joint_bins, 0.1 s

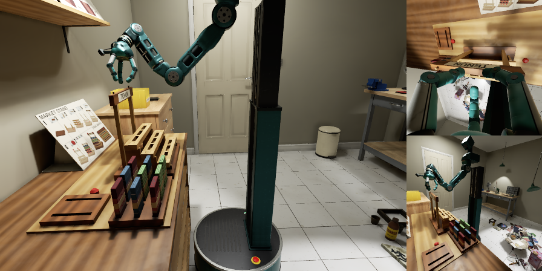R joints 1 38 109 54 -106 158, 528 130 394, 2 32 -95, -48 -83 -29, 39, tips 0 -30 151, 23 13 151, -23 14 151. Torso joints 807. Base. Camera 132 1127 472, 5 -95 -32, -100 -4 -3

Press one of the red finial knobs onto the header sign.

137 129 128 128 124 126 78 128 125 129 133 131 130 124 131 130 128 128 128 128
